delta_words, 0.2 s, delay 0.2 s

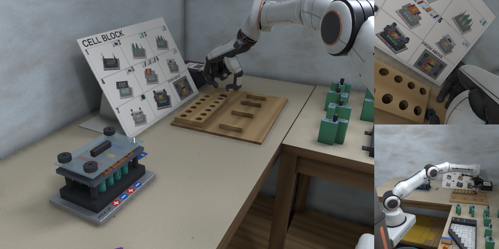R 123 422 1142, 7 99 7, -78 1 63, 16, tips 24 40 154, 24 93 157, 9 62 105, -14 57 94, -31 56 85. Base. Camera 469, 0 44 90, 100 0 0

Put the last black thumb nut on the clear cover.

R right 4 down 18 away 12 tipaway 1 cw 1 close 1t499500500i500500500m500500500r500500500l500500500 B500500500
